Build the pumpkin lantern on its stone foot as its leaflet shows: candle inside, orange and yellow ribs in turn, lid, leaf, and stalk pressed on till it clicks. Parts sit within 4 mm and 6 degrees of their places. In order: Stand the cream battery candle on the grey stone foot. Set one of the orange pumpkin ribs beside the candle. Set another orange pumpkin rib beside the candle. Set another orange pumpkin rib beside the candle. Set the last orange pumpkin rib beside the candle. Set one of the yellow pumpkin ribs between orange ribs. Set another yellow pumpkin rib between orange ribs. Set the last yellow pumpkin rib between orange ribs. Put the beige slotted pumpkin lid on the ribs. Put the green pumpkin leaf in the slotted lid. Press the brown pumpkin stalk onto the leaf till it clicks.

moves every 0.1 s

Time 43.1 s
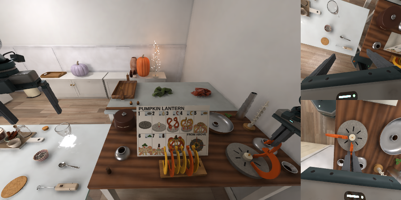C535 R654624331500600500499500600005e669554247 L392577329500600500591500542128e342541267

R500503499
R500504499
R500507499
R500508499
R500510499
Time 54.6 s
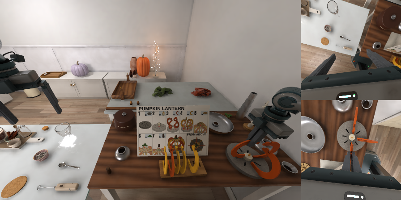C535 R623622330500600500502500400005e666546256 L392577329500600500591500542128e342541267

R498500500
R498502500
R497503501
R498504500
R499504500e498497505
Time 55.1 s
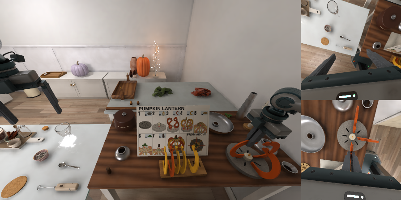C535 R623623330500600500502500400005e666546257 L392577329500600500591500542128e342541267

R500503499
R500502499
R500503498
R500504499
R500505499
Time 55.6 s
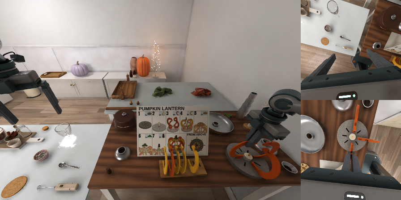C535 R623625330500600500502500400005e666545258 L392577329500600500591500542128e342541267

R500507499
R500507499
R500506499
R500504499
hold
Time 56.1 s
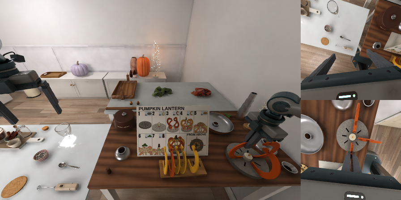C535 R623627330500600500502500400005e666546258 L392577329500600500591500542128e342541267

hold
R499500499500500500523
hold
hold
R500499499
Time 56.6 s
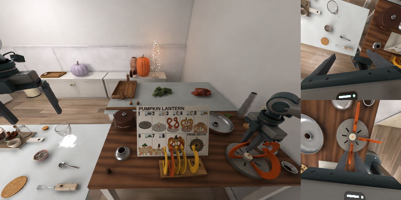C535 R623628330500600500502500400028e666546258 L392577329500600500591500542128e342541267

hold
R500493499
R500485499
R497471498
R492458497500499500500
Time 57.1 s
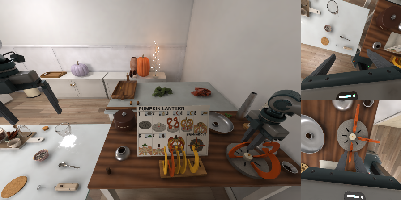C535 R622624330500600500502500400028e666545258 L392577329500600500591500542128e342541267

R478454496500495500500e495481507
R462458494500489500491e491477516
R442470491500477500500e486473527
R426482489500464500500e481473538
R415491488500453500500e474471549
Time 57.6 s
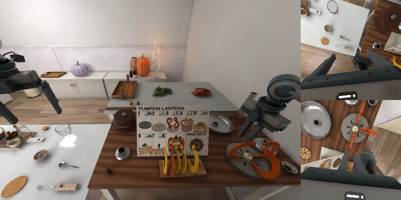C535 R607610328500600501522501402019e662537264 L392577329500600500591500542128e342541267

R409496486499447500500
R407499485499444500500
R405500485499443501500
R405501485499443501500e444478571
R405500485499443502500e436480570
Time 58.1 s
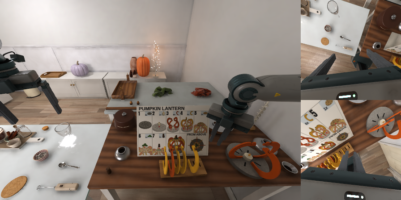C535 R571609323501600500583499444019e646526289 L392577329500600500591500542128e343541267

R405501485499446502500e428483569
R406502485499451502500e423487565
R415509487500463502500
R428516489500477502500
R449521491500489502500
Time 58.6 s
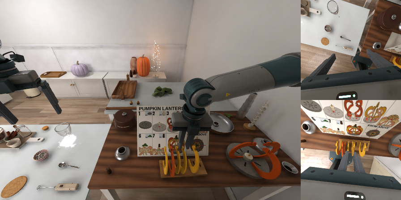C535 R536611318501600500600499501019e617520313 L392577329500600500591500542128e343541267

R470521494
R486516497
hold
hold
hold
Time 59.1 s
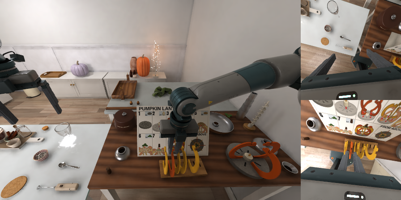C535 R528617317500600500600500505019e609524319 L392577328500600500591500542128e343540267

hold
R501506499
R501513499
R502523498
R501528499e494517509
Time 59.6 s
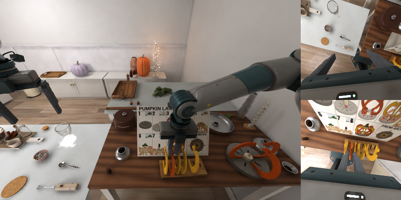C535 R528620317500600500600500505019e609526321 L392577329500600500591500542128e343541267

R501527499
R501522499
R501513499
R501506498
hold
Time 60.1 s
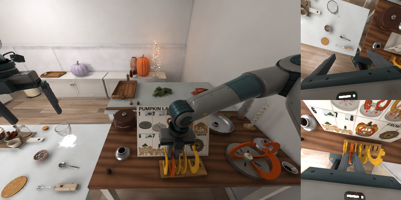C535 R528629317500600500600500505019e607531323 L392577329500600500591500542128e343541267

hold
hold
R501499499500500500481
hold
hold
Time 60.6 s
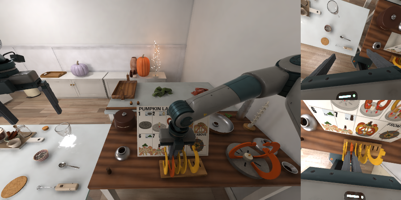C535 R528629316500600500600500505005e607531323 L392577329500600500591500542128e343541267

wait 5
R501500499
hold
hold
R501494499
R501486499
R501472499
R501458499
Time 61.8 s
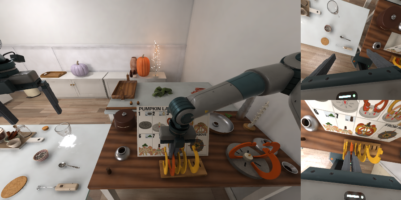C535 R528624316500600500600500505005e608529322 L392577328500600500591500542128e343541267

R502440499e507462481
R502425499e509454475
R505414499
R509410500500498500500
R518410502500491500500
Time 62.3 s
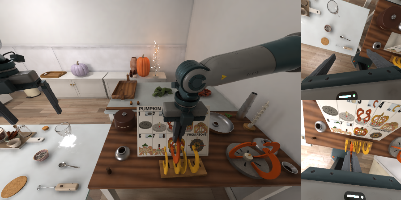C535 R530593317500600500600500506005e613512312 L392577329500600500591500542128e343541267

R527412505500482500500
R540419508499468499500
R550428511499456499500e536501472
R560442514499447499500e539513476
R567454516500442499500
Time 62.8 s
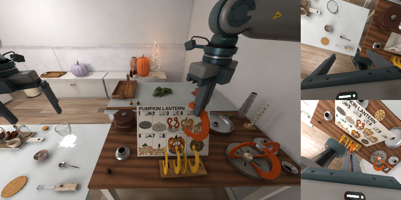C535 R546563322499600500585501553005e626508299 L392577329500600500591500542128e343541267

R571466517500441499500
R574476517500441499500
R574484518500442499500e535534483
R574489518500443499500e532533483
R572494518501445499500e529530482
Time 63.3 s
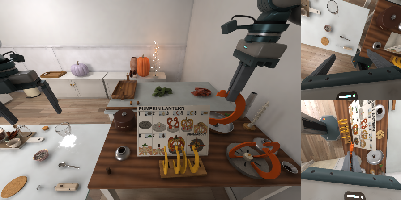C535 R574554329499600500520500598005e641520292 L392577329500600500591500542128e343541267

R571498516501447499500e526522478
R569502516500448499500e524515474
R569506516500448498500e522510472
R568510517501447499500e520509473
R568515517501447499500e519512475
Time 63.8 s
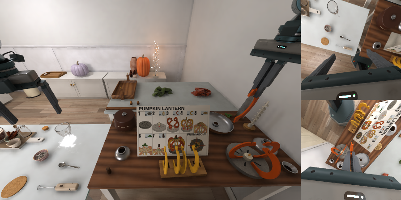C535 R600556336499600500450500587005e651527281 L392577329500600500591500542128e342541267

R568519516501447499500e517516479
R567526516501446498500e516521482
R564534515501446498500e515525485
R560546515501447498500e515525483
R556560513500451499500e515526481
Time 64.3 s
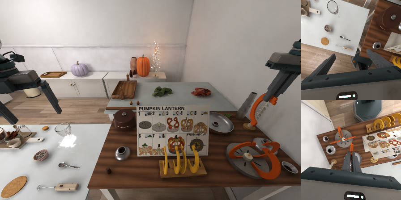C535 R625568343499600500405499531005e658535273 L392577329500600500591500542128e342541267

R549573511500459499500e514529483
R539583508500471499500e513532484
R528589506501483499500
R517591503
R509586501501497499500
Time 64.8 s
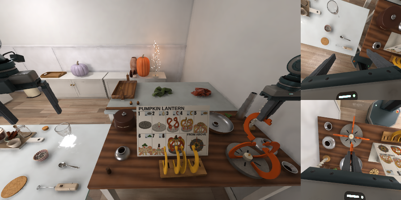C535 R638601346499600500400499499005e663547267 L392577329500600500591500542128e342541267

R504577499
R502561499
R500543498
R500526498
hold
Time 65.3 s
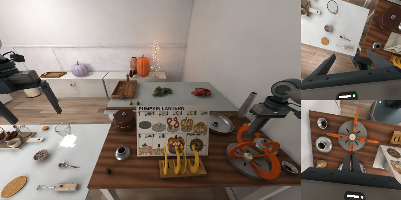C535 R639621346500600500400500498005e664555265 L392577329500600500591500542128e342541267

R500504499
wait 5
R499499499
hold
hold
R499500499
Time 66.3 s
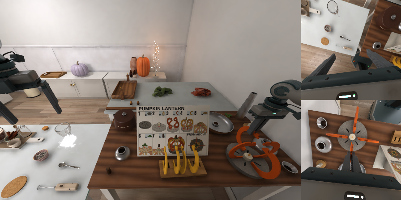C535 R638622346500600500400500498005e664555265 L392577329500600500591500542128e342541267

R499502499
R499504499
R500504499
R500504499
R500503499
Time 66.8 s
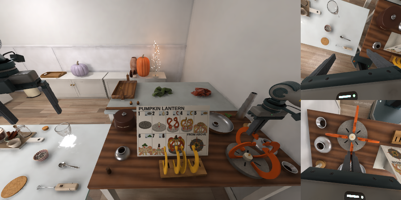C535 R638624346500600500400500498005e664556265 L392577329500600500591500542128e342541267

R500503499
R500502499
R500503499
R500505499
R500506499
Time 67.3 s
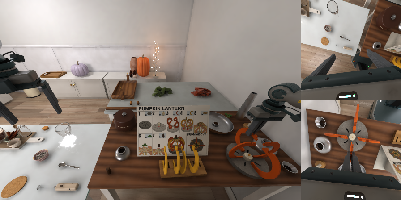C535 R638626346500600500400500498005e664556265 L392577329500600500591500542128e342541267

R500507499
R500506499
hold
hold
hold
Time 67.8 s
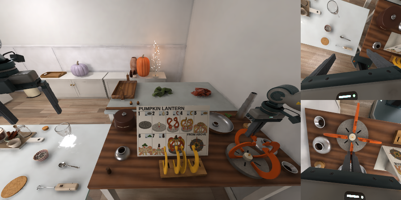C535 R638627346500600500400500498005e664557265 L392577329500600500591500542128e342541267

R500500499500500500523
hold
hold
hold
R499496499
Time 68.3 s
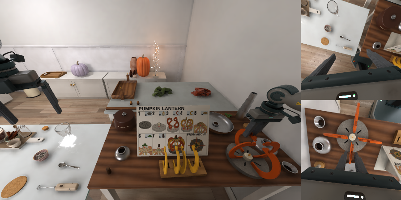C535 R638628346500600500400500498028e664557265 L392577329500600500591500542128e342541267

R499489499
R499477499
R498461498
R493451496500502500500
R482449493500508500500
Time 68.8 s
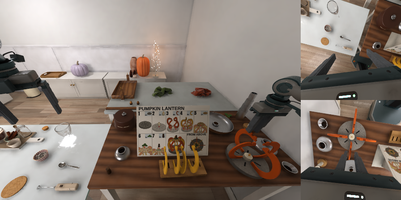C535 R637616346500600501400500500028e664555265 L392577329500600500591500542128e342541267

R469456489500518500491
R457468485500533500500e496486508
R452479483500546500500e496487508
R451489482499554501500
R452495483499559501500
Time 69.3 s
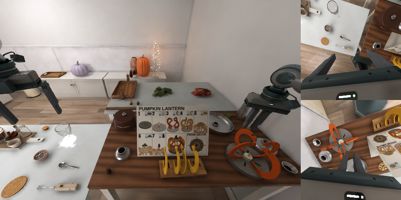C535 R621605340501600501413500549019e663550267 L392577329500600500591500542128e342541267

R453498483499560501500
R453499483500561501500
R454500483500560501500e492492516
R455500483500559501500e492491516
R456499484500559501500e490488518
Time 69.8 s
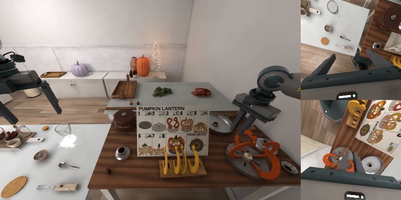C535 R602605334501600500477500597019e661547272 L392577329500600500591500542128e342541267

R456499484500558501500
R456499484500558501500
R456500484500558501500
R456500484500559501500
R457499484500559501500e482487526
